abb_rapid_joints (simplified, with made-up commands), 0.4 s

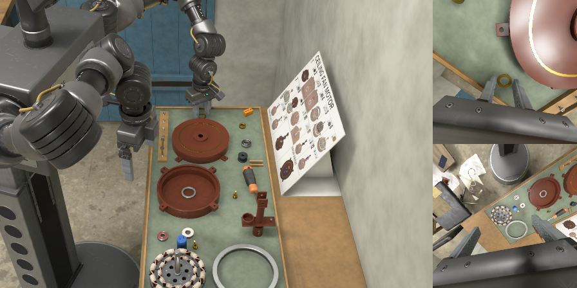R joints 129 25 -89 132 -77 37 -158, 360 -141 405, 0 0 -100, 0 100 0, 110. L joints 84 77 -124 118 -54 -19 85, 309 482 24, 0 0 -100, -65 -76 0, 34. Torso joints 810. Base. Camera 761 -950 1294, -19 70 -69, 95 30 4
T_ROB_R: MoveAbsJ [128.5,24.7,-89.1,131.9,-77.3,37.1,-158.2], v10, fine, tool0;
T_ROB_R: g_MoveTo 110.0;
T_ROB_L: MoveAbsJ [83.5,76.7,-123.7,117.8,-54.2,-18.9,85.1], v10, fine, tool0;
T_ROB_L: g_MoveTo 33.9;
Set_torso [809.5];
Set_base [0.0,0.0,0.0];

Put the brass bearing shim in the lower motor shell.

T_ROB_L: MoveAbsJ [83.8,76.9,-123.5,118.0,-54.7,-18.6,85.0], v10, fine, tool0;
T_ROB_L: g_MoveTo 28.1;
